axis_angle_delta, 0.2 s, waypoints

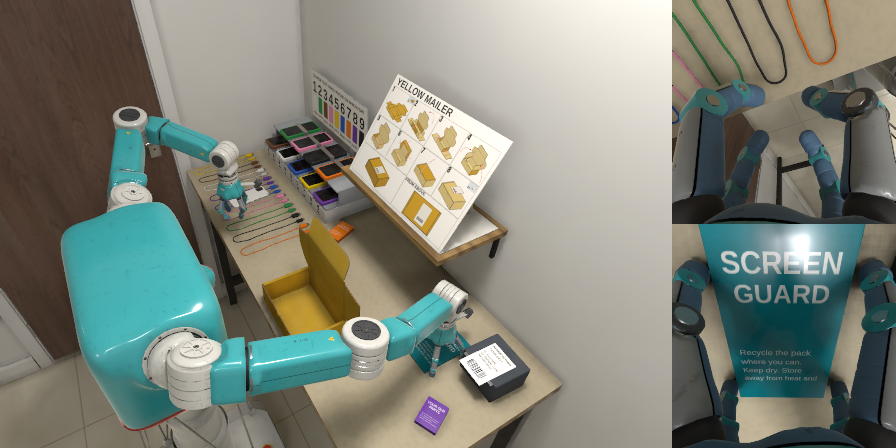R 622 -312 860, 1 1 -100, -74 -68 -1, 126, tips 0 -73 123, 73 0 123, 0 74 122, -73 0 123. L 334 374 981, -1 -1 -100, 35 -94 1, 42, tips 0 27 123, 28 0 123, 0 -27 123, -28 0 123. Base. Camera 35 -767 1900, 39 65 -65, 86 -52 0

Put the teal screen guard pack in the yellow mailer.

right position: 0.0 -0.1 -0.3; rotation: 0.07 -0.88 -0.48 0.4; gripper: 12.0; thumb: 0.0 0.5 0.0; index: -0.5 0.0 0.0; middle: 0.0 -0.8 0.1; ring: 0.5 0.0 0.0
left position: 0.0 0.0 0.0; rotation: 0.31 0.95 -0.08 0.1; gripper: 4.1; thumb: 0.0 -0.1 -0.1; index: 0.1 0.0 0.0; middle: 0.0 0.0 0.0; ring: 0.0 0.0 0.0
base: 0.0 0.0 0.0
